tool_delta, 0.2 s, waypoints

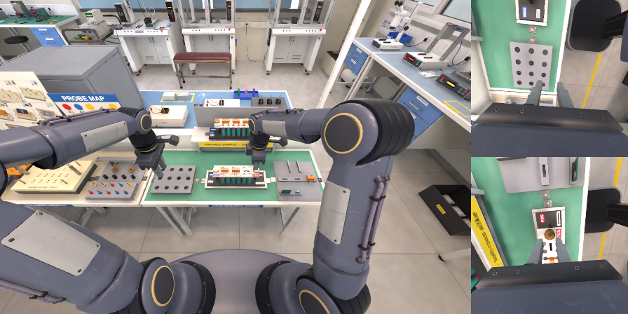R 84 571 437, 0 100 0, -1 0 -100, 25. L -272 511 368, 0 100 0, 0 0 -100, 30. Base. Head 0 50. Camera 698, 0 77 64, 100 0 0

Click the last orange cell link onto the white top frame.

R558500507500500500500
